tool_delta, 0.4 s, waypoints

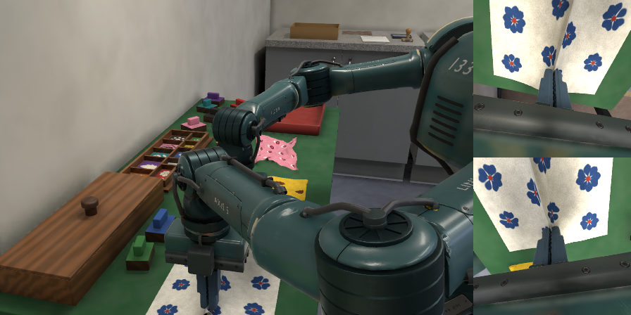R -4 455 699, -1 100 -1, -98 0 20, 2. L -39 455 524, 0 100 1, 98 0 -21, 2. Base. Camera 490, 0 40 92, 100 0 0

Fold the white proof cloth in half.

R500502467500500500498 L500499467500500500498 B500500500
